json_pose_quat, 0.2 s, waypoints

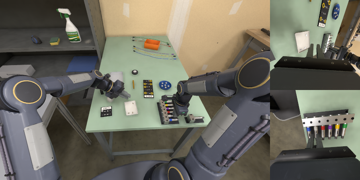R 352 -336 53, 0 0 -100, 98 -20 0, 8. L 509 -92 103, -10 -70 -71, -10 -70 70, 10. Base. Camera 50 -21 668, 65 -17 -74, -25 -97 0
{"right": {"position": [0.352, -0.336, 0.053], "rotation": [0.001, -0.774, -0.633, -0.002], "gripper": 0.008}, "left": {"position": [0.509, -0.092, 0.103], "rotation": [0.380, 0.922, -0.066, -0.029], "gripper": 0.010}, "base": [0.000, 0.000, 0.000]}

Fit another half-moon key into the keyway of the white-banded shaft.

{"right": {"position": [0.350, -0.334, 0.049], "gripper": 0.009}, "left": {"rotation": [0.380, 0.922, -0.066, -0.028]}}
